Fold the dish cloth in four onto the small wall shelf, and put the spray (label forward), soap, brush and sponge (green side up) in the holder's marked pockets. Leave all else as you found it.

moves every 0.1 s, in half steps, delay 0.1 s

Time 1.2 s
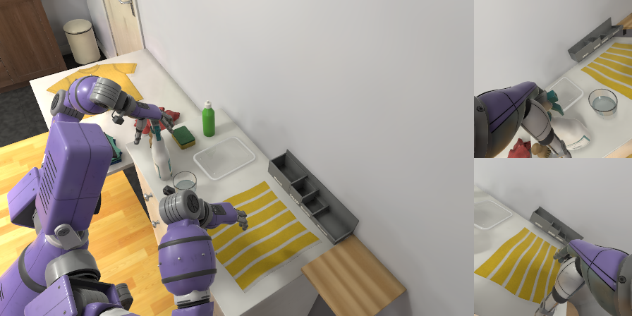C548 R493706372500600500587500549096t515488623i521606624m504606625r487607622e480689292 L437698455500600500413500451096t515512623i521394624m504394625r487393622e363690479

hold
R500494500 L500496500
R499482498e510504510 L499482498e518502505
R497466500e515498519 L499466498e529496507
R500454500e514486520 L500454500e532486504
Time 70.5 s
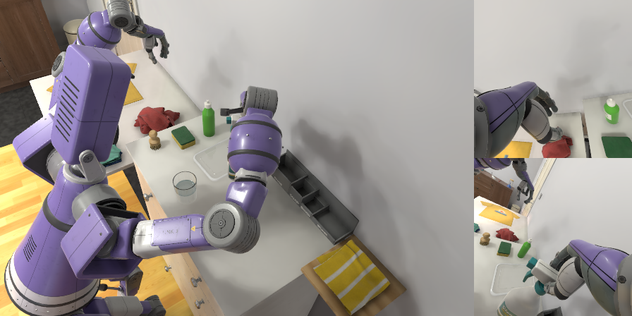C548 R512666438500599516504484599018t515529624i523562625m507562625r490543556e500655341 L434670527507600495447500415032t515477624i523430626m506430625r490460566e361672507

R528460478500538500500e494494492
R532462483500538500500e496492501
R534462486502538499500e498494504
R536464489502538499500e498492511
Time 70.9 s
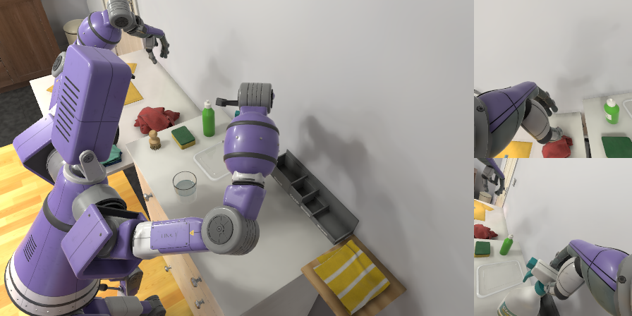C548 R517660435504599516527484595018t515529624i523562625m507562625r490543555e500654340 L434670527507600495447500415032t515477624i523430626m506430625r490460566e361672507

R540468494500538500500e499492520
R542470498499538498500e498488526
R543474502499538498500
R543476506499538498500
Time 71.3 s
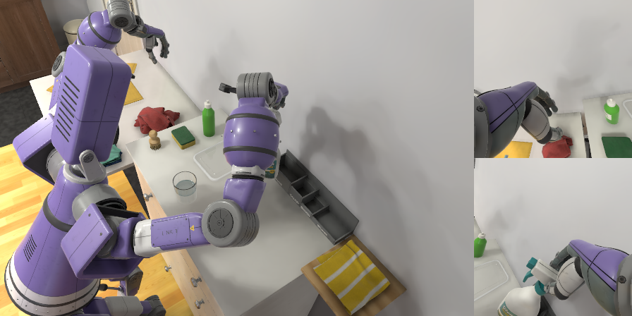C548 R526655433508599514552483584018t515529624i523562625m507562625r490543555e499652343 L434670527507600495447500415032t515477624i523430626m506430625r490460566e361672507

R546476510500538497500
R548480513500538497500t502530488i498484494m498486494r500501500e497492541
R549484517502534499500
R547492518500530500500
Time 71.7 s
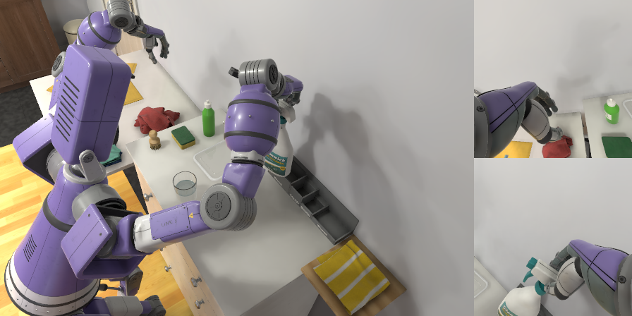C548 R538651436512599512574483565018t515529624i523562625m506562625r490543555e498649353 L434670527507600495447500415032t515477624i523430626m506430625r490460566e361672507

R541494517499526498500
R533498516500520497500
R524498513500512497500
R516500509500506500500
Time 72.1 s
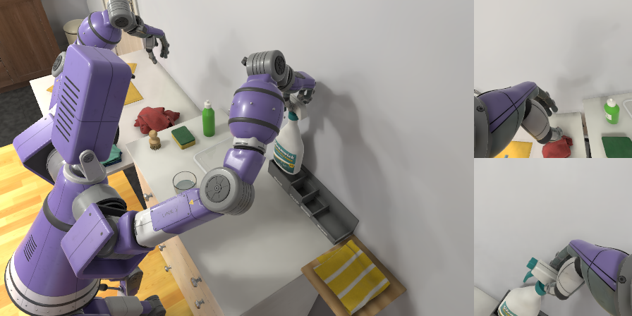C548 R545651439514599509583483554018t515529624i523562625m505562626r490544555e497647361 L434670527507600495447500415032t515477624i523430626m506430625r490460566e361672507

R508498504500502500500
hold
hold
hold
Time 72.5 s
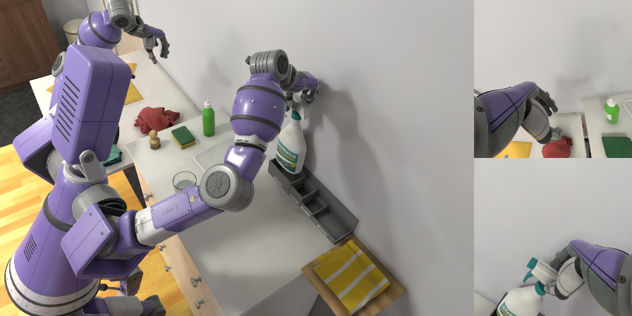C548 R547652440514599509583483553018t515529624i523562625m505562626r490544555e497647362 L434670527507600495447500415032t515477624i523430626m506430625r490460566e361672507

hold
hold
hold
hold
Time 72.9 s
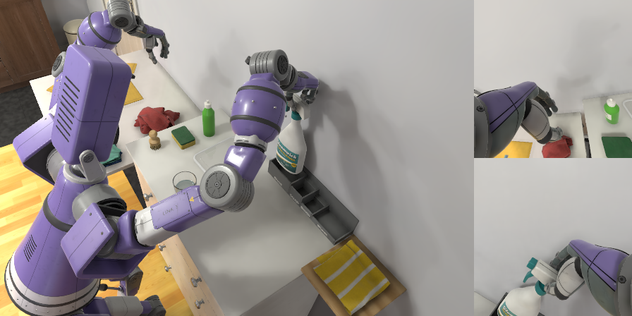C548 R547652440514599509583483553018t515529624i523562625m505562626r490544555e497647362 L434670527507600495447500415032t515477624i523430626m506430625r490460566e361672507

hold
R497500500
R497508500502502499500
R499516498
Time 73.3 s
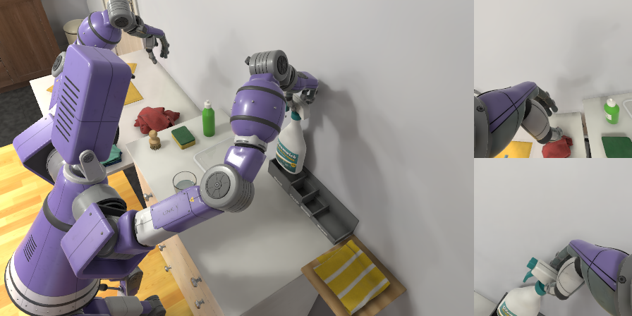C548 R546652440514599509583483553018t515529624i523562625m505562626r490544555e498648362 L434670527507600495447500415032t515477624i523430626m506430625r490460566e361672507

R499522498
R499530498t501530488
R499536498
R499538498e509516482
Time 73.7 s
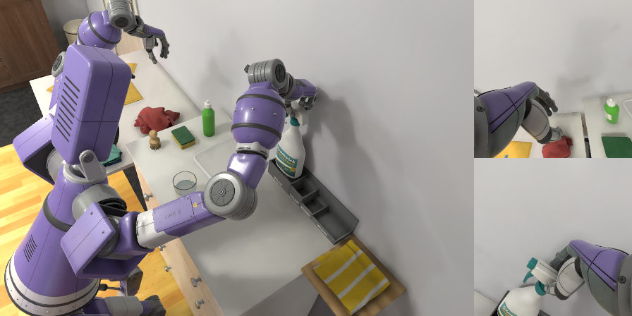C548 R547659440515598510583482552018t514529624i523562625m505562626r490544555e499650359 L434670527507600495447500415032t515477624i523430626m506430625r490460566e361672507

R499538498e507512483
R497532500
R497526500
R497516500
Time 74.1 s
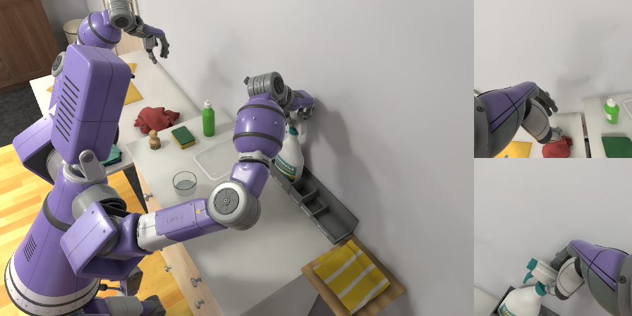C548 R547667440515598510583482552018t513529624i523561625m505563626r490544555e501654355 L434670527507600495447500415032t515477624i523430626m506430625r490460566e361672507

R499508498
R499502498
hold
hold
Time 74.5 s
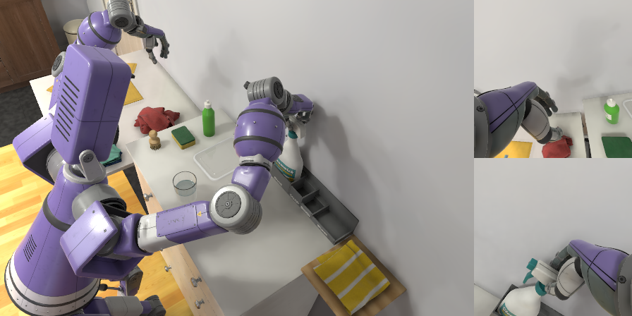C548 R547670440515598510583482552018t513529624i523561625m505563626r490544555e502656354 L434670527507600495447500415032t515477624i523430626m506430625r490460566e361672507

hold
R497498500t502516496i499492498m500492497
Rt501500500i500499500m500499500
Rt500499500i500501500m500501500
Rt500499500i500502500m500502500
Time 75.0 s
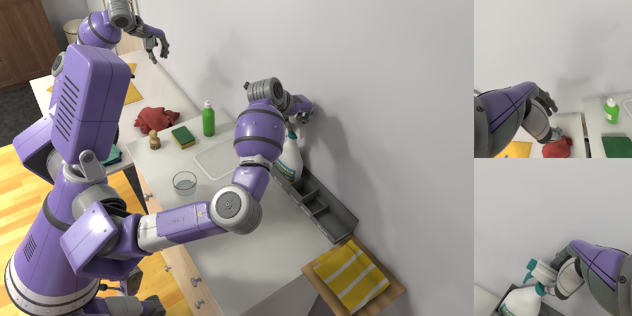C548 R547670440515598510583482552020t513527625i523562626m505563626r490544555e502656354 L434670527507600495447500415032t515477624i523430626m506430625r490460566e361672507

Rt500499499i500502499m500502499
R500502500t500498499i500503499m500503499
Rt500495499i500508499m500507499r500498504
Rt501497500i500507500m501506500r500497506
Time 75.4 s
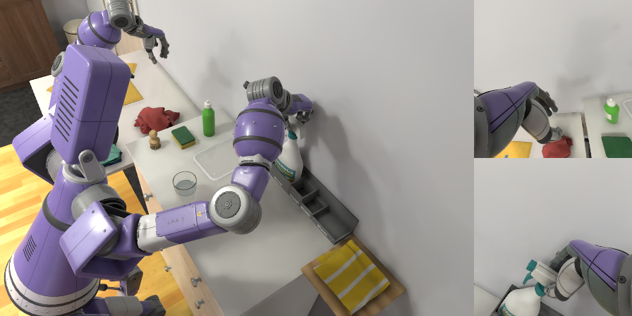C548 R546669440515598510583482552026t513525624i523565625m505567626r490543556e502656354 L434670527507600495447500415032t515477624i523430626m506430625r490460566e361672507

Rm501503500r500498507
Ri500501501r500499506
Rt501500501r500500504
Ri500499500r500499503
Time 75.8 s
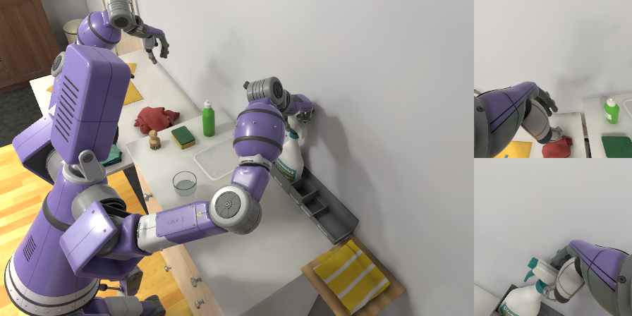C548 R546670440515598510583482552034t514522624i523571625m506571626r490541563e502656354 L434670526507600495447500415032t515477624i523430626m506430625r490460566e361672507

hold
Rr500500501
hold
R500492500m501499499
R500478500
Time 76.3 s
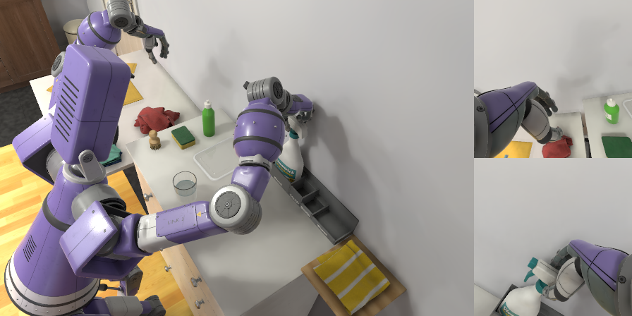C548 R546670440515598510583482552034t515522625i523571625m506571626r490540566e502656354 L434670527507600495447500415032t515477624i523430626m506430625r490460566e361672507

R495462496
R488450494
R471450483m499500500
R453462472e487476475
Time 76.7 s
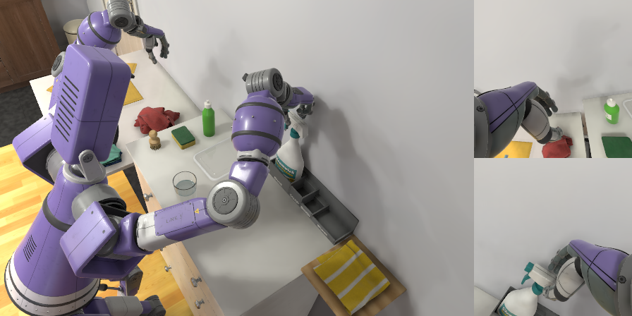C548 R545662439515598510583482552033t515522625i523571625m507571625r490540566e501653355 L434670527507600495447500415032t515477624i523430626m506430625r490460566e361672507

R451476468
R462486473
R478492486
R491498494
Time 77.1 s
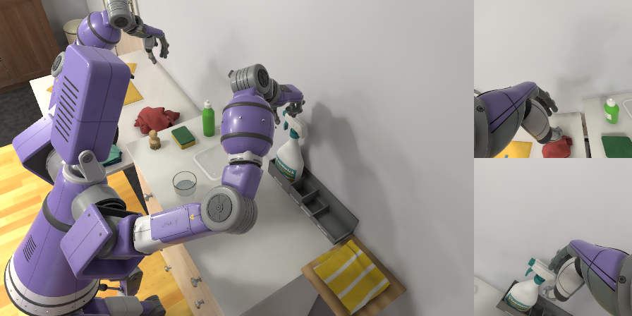C548 R536657433515598510583482552034t515522625i523571625m506571625r490540566e499650350 L434670526507600495447500415032t515477624i523430626m506430625r490460566e361672507

hold
R500500500
hold
R495504506501502502500t500495500i500506500m500506501
R487514516505502504500t500489500i500511500m500511501
